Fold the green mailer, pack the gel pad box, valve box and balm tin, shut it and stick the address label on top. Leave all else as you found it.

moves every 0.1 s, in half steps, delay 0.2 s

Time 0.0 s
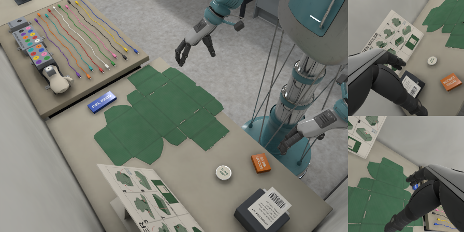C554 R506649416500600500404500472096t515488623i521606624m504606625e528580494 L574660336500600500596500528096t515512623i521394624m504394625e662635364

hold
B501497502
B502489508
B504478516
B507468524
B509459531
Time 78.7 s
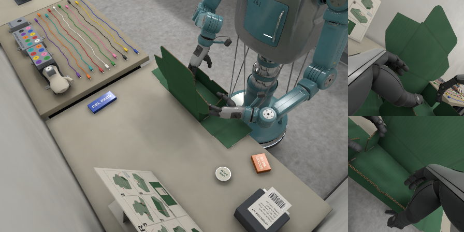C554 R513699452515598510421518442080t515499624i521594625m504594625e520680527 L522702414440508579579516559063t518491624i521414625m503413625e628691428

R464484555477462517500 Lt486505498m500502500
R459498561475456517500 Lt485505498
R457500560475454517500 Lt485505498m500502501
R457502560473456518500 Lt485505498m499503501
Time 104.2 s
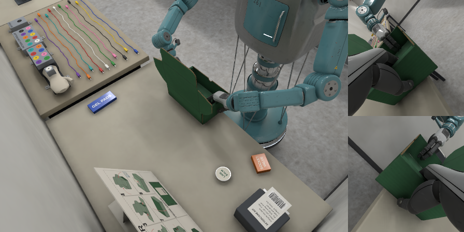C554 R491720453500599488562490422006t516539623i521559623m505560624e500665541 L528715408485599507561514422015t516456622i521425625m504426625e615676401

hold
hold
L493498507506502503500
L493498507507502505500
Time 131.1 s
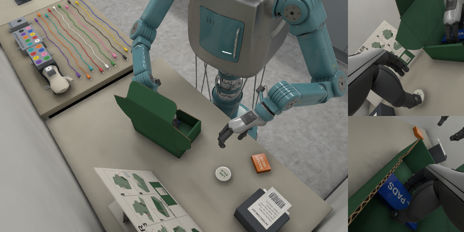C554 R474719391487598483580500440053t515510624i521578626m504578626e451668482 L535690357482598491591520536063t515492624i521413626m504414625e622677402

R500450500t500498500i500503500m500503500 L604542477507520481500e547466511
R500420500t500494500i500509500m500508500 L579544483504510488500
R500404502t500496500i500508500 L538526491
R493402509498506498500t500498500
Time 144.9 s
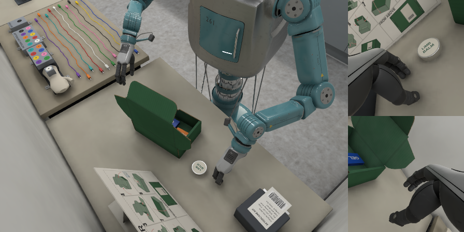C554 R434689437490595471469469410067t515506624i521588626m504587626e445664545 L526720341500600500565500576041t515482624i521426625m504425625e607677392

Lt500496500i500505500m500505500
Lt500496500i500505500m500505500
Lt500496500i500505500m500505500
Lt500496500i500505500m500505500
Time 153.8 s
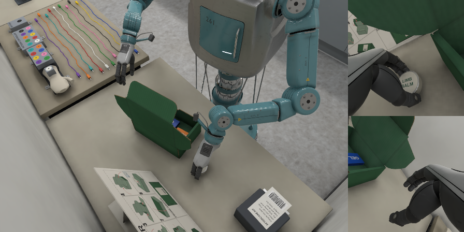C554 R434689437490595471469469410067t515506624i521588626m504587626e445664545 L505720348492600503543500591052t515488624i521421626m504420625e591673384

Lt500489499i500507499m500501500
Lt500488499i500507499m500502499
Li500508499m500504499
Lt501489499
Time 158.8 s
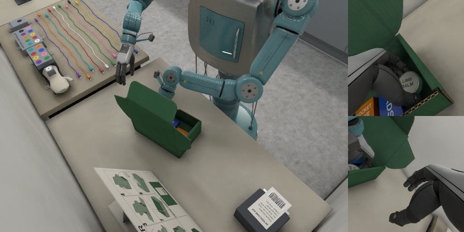C554 R434689437490595471469469410067t515506624i521588626m504587626e445664545 L462719402493600505561500580052t516488625i521421625m504420625e552675401

L500468500t500504500
L500480500t500502500m500497500
L500492500
hold
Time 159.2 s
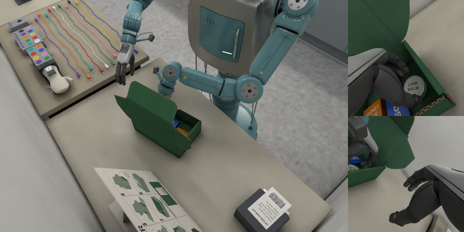C554 R434689437490595471469469410067t515506624i521588626m504587626e445664545 L462712402493600505560500580061t515492625i521416626m504416625e551674400

hold
R503490492505474507500t500503500i500498500m500497500 L500454500t500497500i500503500m500503500
R506480485512450514500t500508500i500493500m500492500 L502410498498502500500t500492500i500508500m500508500e483472479
R507476483514440518500t500512500i500489500m500488500 L507404495496512499500t500498500i500501500m500501500e488468468
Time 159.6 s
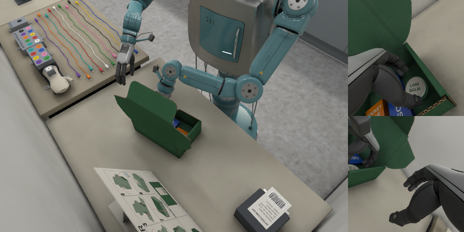C554 R434689437490595471469469410067t515506624i521588626m504587626e445664545 L462711402493600505561500580063t515492625i521415625m504414625e551673400

R507476483514438518500i500490500m500495500 L518426490492526497500t500494500i500503500m500501500e506474460
R509476483514438516500t500503500i500495500m500495500 L529450484486540496500t500497500i500504500m500504500e527480451
R509476483514438516500t500498500i500499500m500499500 L536468477480552497500t500496500m500505500
R509476483512436518500t500502499i500497499m500497499 L540480475478558497500t499496500i500504500m500505500
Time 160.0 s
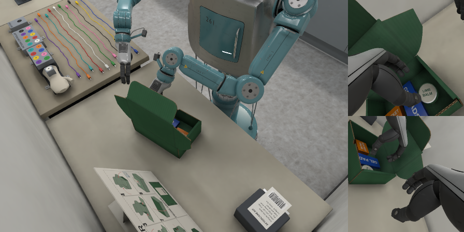C554 R436685435489596475505476403049t515515625i521580626m504578626e436653540 L463695401493600504565502576054t516488625i521419626m504418625e550668394

R509476481510436518500t500501500i500499500m500499500 L542484476479560495500t500498500m501500500
R509474479508438517500t500502500i500498500m500498500 L542484476480560495500t500493499i500505499m500501500
R507474477501440518500t500505500i500496500m500498500 L542482476480560495500t500499500i500502500
R506472473493442517500t500501500i501500500m499500500 L544482476480560495500i500499500m500502500
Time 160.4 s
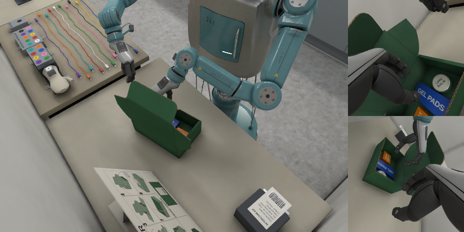C554 R437680431487597479555489417043t515517624i521575625m504575625e430650529 L472688396495599489591509540044t515483625i521424626m504423625e561664382

R504470470488442516500m500501500 L544482476479560495500
R503468468482442516500i500502500 L544484476478560497500i500499500
R501468464476442515500 L542482474480560497500
R501468462472442512500 L545480470480560497500
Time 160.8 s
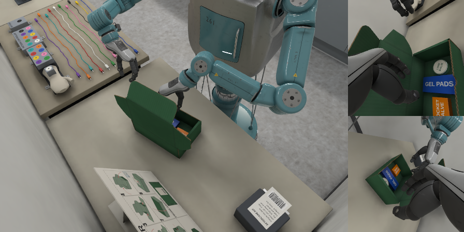C554 R439674425486594469586496449040t515519624i521574625m504575625e429649516 L481684390491597477600508495041t515481625i521425625m504425625e574657372

R498472455470444510500 L546474464480560501500
R487488434471444508500 L547470456481560505500
R481504419473448504500 L548466450485560508500
R488508442482468501500 L547462442486562510500
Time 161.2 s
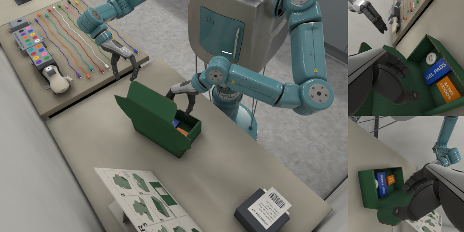C554 R439667416496585447599498490042t515518624i521575625m504575626e429649505 L490680384479593469588503452041t515481625i521425625m504425625e588648366

L547460440488562514500
L545456440488562516500
R498500502500500502500 L535460440488562516500
L493480438490562517500
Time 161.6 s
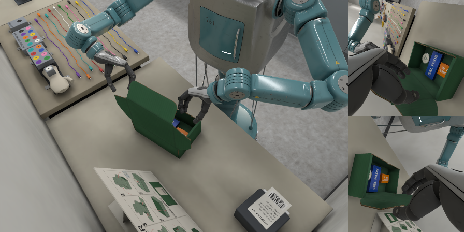C554 R438667404510577437599500515042t515518624i521575625m504575626e432647490 L500671372459587473558502419041t515481625i521425625m504425625e601640364

L456500443493558517500
L456506469496538512500
hold
hold
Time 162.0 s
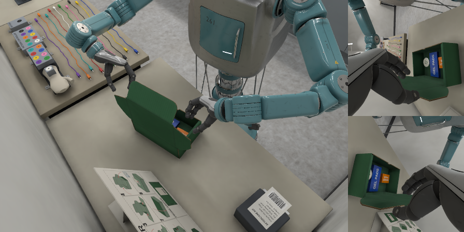C554 R437667404509577437599501515042t515518624i521575625m504575626e432647490 L499666360439579490518501402041t515481625i521425625m504425625e594640363

hold
R502518484 L486518498
R504534470 L472536496
R505542462 L468544495500498500500e473512504
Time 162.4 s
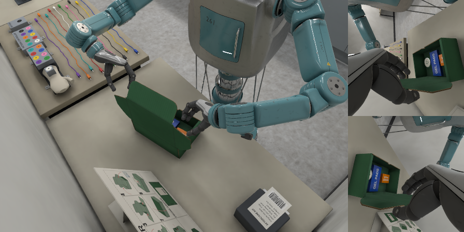C554 R438667404509577437599501515042t515518624i521575625m504575626e432647490 L497666359437577493512500401041t515481625i521425625m504425625e590640363

R505538464500502500500 L472538496500494502500e481510503
R509524477500524500500 L480524501500474502500
R514510490500548502500 L488510510500452500500
R516500504498556502500 L498500516498444500500
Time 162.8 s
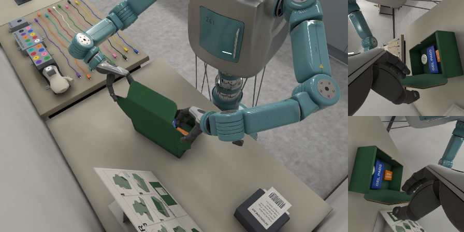C554 R438674397509577437599500514042t515518624i521575625m504575626e435648484 L491674358437577492513500401041t515481625i521425625m504425625e586643364

R515498508498554500500 L504498517500446500500
R515500508498550498500 L504500517500450500500
R515500506500548498500 L501502518500452500500
R518500505500548500500m499499500 L499502520502452500500m499500500
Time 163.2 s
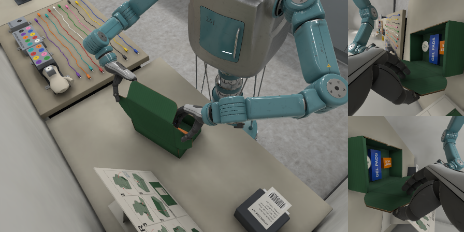C554 R440676396485577438597501478042t515518624i521575625m505576626e434655496 L490675359445577469548499412042t515482625i521425625m505425625e595643365

R518502503500548500500 L499502520502452500500
R520502501498546498500t502501500 L495500520500454500500m499499501
R520500499498544500500m499500500 L493500517500456502500t502498499
R519500497500544500500t503502500 L490500517500456502500t503498499
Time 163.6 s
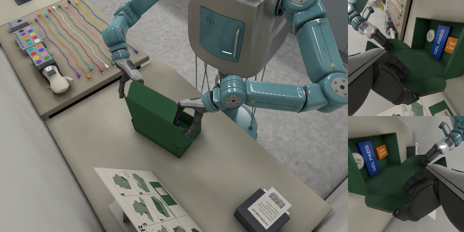C554 R443676398465577447584501446043t514517624i521575625m505575625e435658502 L490676363458577452575499434042t514483625i521425625m504425625e598644365

R521500493500542500500 L490500517500456500500
R522502491500538500500m499502500 L488500516500462500500m500497501
R522502491500532498500m499503500 L486500516500468500500
R522500489500528498500t503502500m500504501 L484500516500470500500m500497501
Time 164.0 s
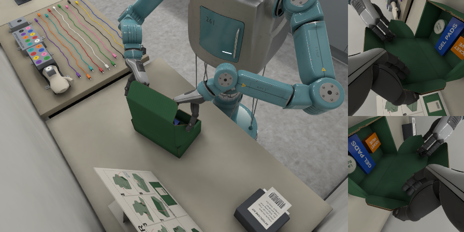C554 R447676398450577460563501423042t514517624i521575625m504573625e439663499 L489676366475577441592500460041t514482624i521425625m504426625e591649367

R520500489500524500500 L484500516500474500500
R513500494500514500500t503503500 L488500510m500497500
R507502497502506500500t502503500m500503501 L495500505500494498500t502498501m500497500
hold
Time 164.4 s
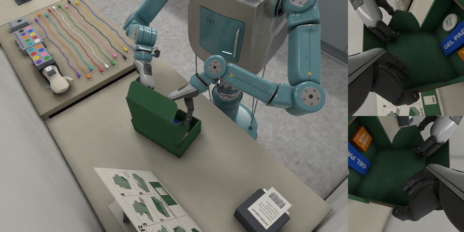C554 R451676396443577470546500411042t515517624i521575625m504575625e444666492 L487675369487577437598501481042t515482624i521425625m504425626e582654369

L500502500
Lt502497500
R500502500500498500500t500501500i500496500m500496500 L500502500500502500500t501498500i500504500m500503500
R500502502500490500500i500495500m500495500 L502504500500510500500t500499500i500505500m500505500
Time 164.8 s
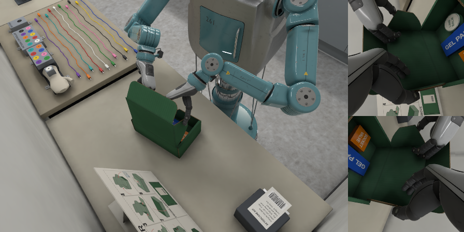C554 R451676396442577472544500410042t516518625i521575625m504576626e445667491 L486675370489577437599500483043t515482625i521425625m504423625e580654370

R501504504500482500500t499501500i500495500m500494500 L502504500500518500500i500505500m500505500
R501504504500478500500t500501500i500495500m500494500 L504504501500522500500i500505500m500505500
R499504504500478500500i500495500m500494500 L504502501500522500500i500505500m500505500
R499502504500480500500i500495500m500494500 L504502501500520500500i500505500m500505500
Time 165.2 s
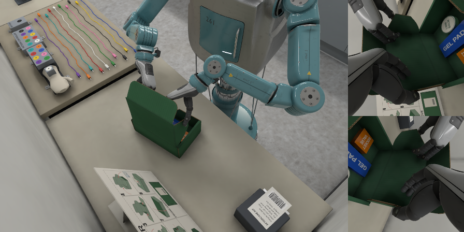C554 R452676396445577467552500414038t515518625i521570625m504571626e443666493 L487676370483577438597500474038t515483625i521430625m504428626e583654369

R499502504500480500500i500495500m500494500 L504502503500520500500i500505500m500506500
R499504504500478500500i500495500m500494500 L504504503500522500500i500505500m500506500
R499504504500478500500i500495500m500494500 L504504501502522500500i500505500m500506500
R499504504500480500500i500495500m500494500 L504504501502520500500i500505500m500506500
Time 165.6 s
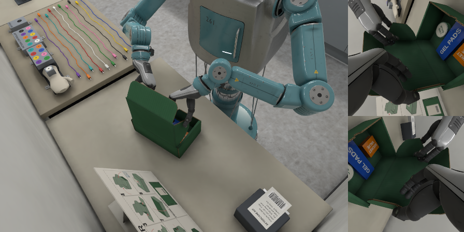C554 R452677397450577459564500423031t514517625i521563625m504563626e440664497 L487676371474577441591500460032t514483625i521436625m504435626e588652368

R500502502500480500500i500495500m500494500 L504504501500520500500i500505500m500506500
R499504504500478498500i500495500m500494500 L502502500500522500500i500505500m500506500
R499504504500480498500i500494500m500494500 L502502500500518500500i500506500m500506500
R502502502500490500500i500494500 L502502500500510500500i500506500m500506500
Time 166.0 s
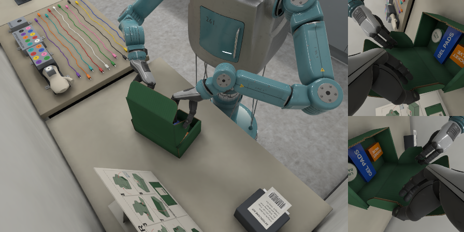C554 R452677398457576452575500434025t515517625i521557626m504556626e438662500 L488677371465577446584500446026t514483625i521442626m504442626e592649367

Rt501509499i500497499m500498499 L502502502t501492499i500502499m500501499
Rt501517497i500494496m500497497 Lt501485498i499505497m500501498
R502502500t502524495i499491495m501495496 L500502502498500502500t502478495i499508495m500503497
R502502500498500502500t502520495 Lt502478495i499509496m500504498
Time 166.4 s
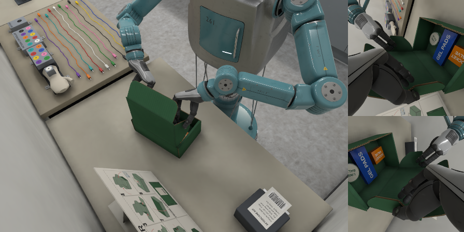C554 R452678398461577449580500439016t515519625i521551625m504551625e436661501 L488677371462577449580500440018t515481625i521448625m504448625e594647366

R504500503t501516496i499494498m500495499 L502502502t501482495i500507497m500505498
R505502505495500503500i500493498m500496500 L503502507498500502500i500506498m500504499
R509506507493500505500t501513496i500491497m500496500 L506506511493500505500t501487496i499509497m500504499
R514512516486500510500t501515495i499490496m500495499 L512512518486500510500t501487496m500503500
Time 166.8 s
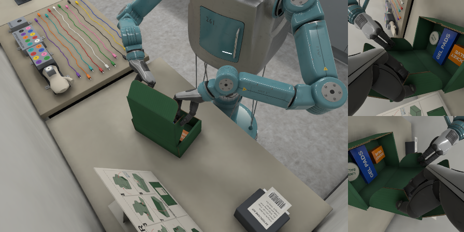C554 R452678398460576448579500439000t516532623i520546623m504545623e437661502 L488678371461576448580500440000t516467623i521454622m504452622e594648366

R517518523482500516500t501517495i498490496m500496499 L517518525480500515500t501485496i499510497m500504500
R520526527477500517500i499490496 L520526527477500519500t502484495i500510496
R522530527473500518500 L520530529475500521500t502482495i500511495m501504499
R520534527473500520500 L520534527473500520500e537546536
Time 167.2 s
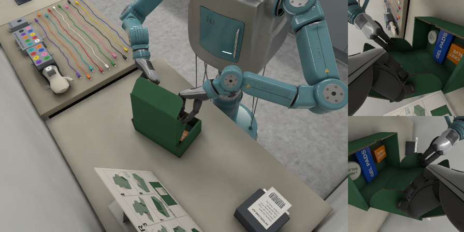C554 R455680402454566440579501439000t515531623i518545623m504543624e438665508 L491680375455566440580500440000t515468623i520455624m504455623e598652369

R521538525475498521500 L517536525473500520500
R519540521475498521500 L515540522473500520500
R518542519473500520500 L515540522475500521500
R516544518473500520500 L513542520475500521500
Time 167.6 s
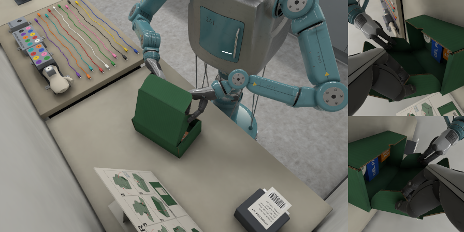C554 R459686407446546429580500440000t516530624i524543623m504542623e445672521 L495686380447546429580500440000t515469624i519456623m505456623e606661376

R516544516477500519500 L512544518475500519500
R512544514484500512500 L510544516482500512500
R511538510493500505500 L508538511491500505500
R507524505498500502500t502520494i495491495 L503522507
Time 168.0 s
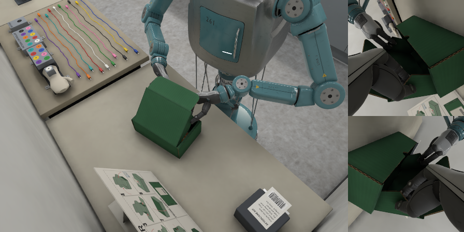C554 R462693411441525423580500439000t516530624i524543623m504542623e457680532 L497693384442525422580500440000t515469624i519455623m505456623e614672389

R502506500 L500504502
R497484495502500498500 L494482497504500499500
R494466489509500493500 L491466491509500495500
R490460482518500486500 L488458486516500488500
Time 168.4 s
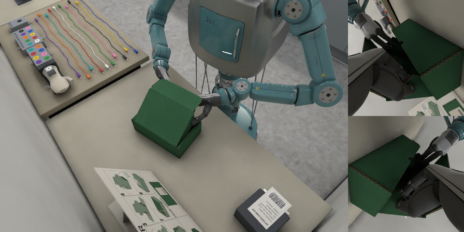C554 R462697412441522422579500439000t516531624i522544623m504543623e462682534 L498696385442523422580500440000t515468624i519455624m505456623e615675394

R490464484521500483500 L488462486520500485500
R493478491514498490500 L493478493514502488500
hold
Rt502518494i497489494m501496497
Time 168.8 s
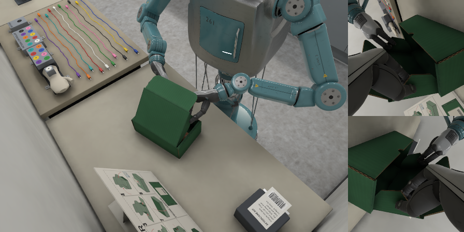C554 R460689409443535426579500439000t516531624i522544623m504543624e453678528 L496689382444535425580500441000t515468624i519455624m505456624e611669384

hold
Rt501512497i498493497m500497499 Lt502488496i500508496m500502499
Rt500503500i500498500m500499500 L500500500t500497499i500502499m500500499
R500500500t500499500i501500500m500501500 L500500498t500501500i500499500m500499500
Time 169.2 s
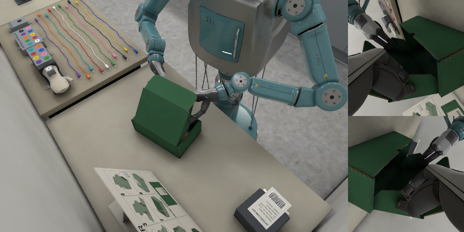C554 R460689409444536426580500440000t516531624i521544623m505543624e451676528 L496689382444537426580500440000t515468624i519455624m505456624e611667383

R498500502t500499500i501502500m500502500 L502500498t500501500i501498500m500498500
R496500501t501500499i502505501m499503500 L503500496t500501500i500498500m500498500
R498500502t501500499i501504500m499503500 Lt501501499i500497500m500497500
R503504508t501496499i502514501m499510500 L507502505t501505500i500489501m500490501
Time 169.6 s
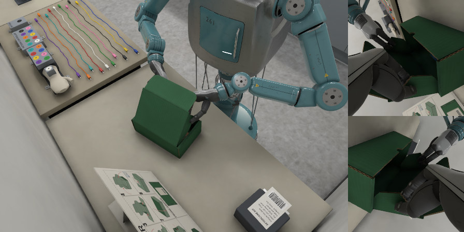C554 R460689409444536426580500440002t515527625i521543623m505545624e450676528 L497689382444537426580500440002t515471624i519454623m505454623e611667382

R519510533t500490499i502521502m500519501 L528510530t501510500i501480502m500479502
R528516555502500498500t500484500i501527502m500523502 L548516545502498500500t501516500i501475502m500474503
R519516565505502497500t500483500i500519501m500522501 L564516531507498497500t500516500i502477501m499477501
R493514566509504493500t500484500i498522500m500520500 L575514499511496492500t500516500i502480500m499485500
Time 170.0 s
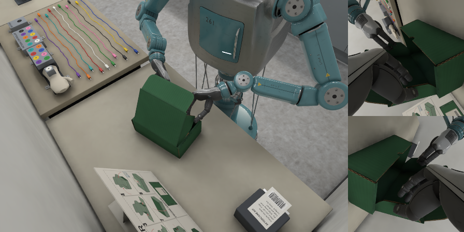C554 R461690412444536426580500440017t516522624i523554624m504555624e452676531 L499690384444537426580500440018t515477624i519444624m505444624e613667384

R450510568516504488500t499492501m500515500 L585508458520494485500t500515500i501482500m499483499
R425500560521504483500t499498501 L581502431527494482500t500512500i501487500m500486500
R427484530520504477500t500503500 L550492420529494478500t500505500
R443472504518506474500t500504500 L520484416531492478500t499500500i500497500m500496500
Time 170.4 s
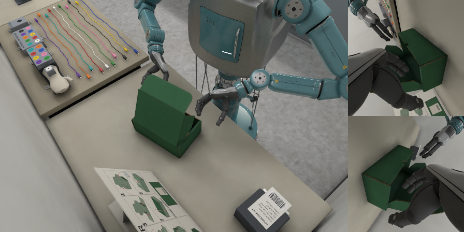C554 R457693428445547431579500438065t515503624i522583626m504583625e450669544 L517693383450549429582500442070t515499624i521413626m504415626e627659385

R449466491518506472500t500504500 L506482416533492479500t500497500
R454460483519506468500 L493484422533492479500t500497500e471448461
R455452475519506466500 L480486426533494479500
R458450470519508464500 L468488425536496477500
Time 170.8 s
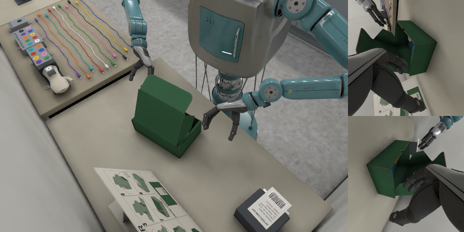C554 R447689430452563439576495435063t515507625i521585625m504585625e437652544 L522691368461569439584500446078t515501624i521408626m504408626e630640376

R463442462516510460500 L444492423540496475500
R466434457513514455500 L420496424542498476500
R481426451505522454500 L400506439542502478500
R500420447494530457500 L389514458537502479500
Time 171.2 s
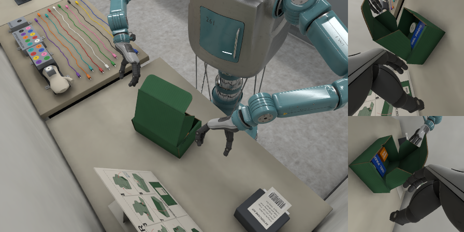C554 R437677423470583452568483428062t515508625i521585625m504585625e430646534 L514690350478590461586499450076t515499624i521408626m504408626e617636368

R516418446486538460500 L387524488527504484500
R524420445481542461500 L385534516518504488500
R538432447481544465500 L391542543509506493500
R550444447482546469500e520548432 L400542562503506496500e396512534
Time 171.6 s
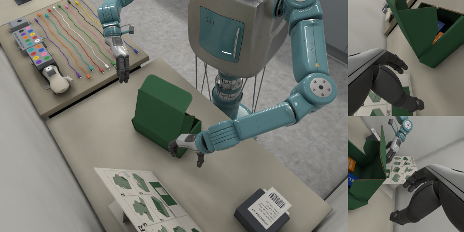C554 R437662413485587454545464418062t515508625i521585625m504585625e428646524 L494693344489598483585500447076t515499624i521408626m504408626e583641363

R568464447483552477500e539568409 L437532547500504498500e438506525
R582482449486558484500 L475514521
R592492449488560488500
R596498449489560490500
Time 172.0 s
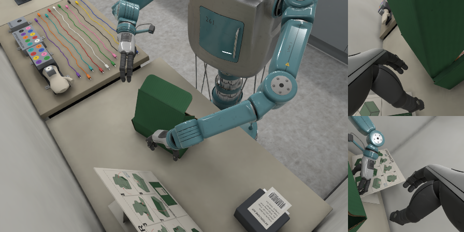C554 R450650400486584447501447415062t515508625i521585625m504585625e432655509 L474701355493599489582500443076t515499624i521408626m504408626e561643369

R598502449491562491500
R598502451491560491500
R571500468493540495500
R532500488498516500500
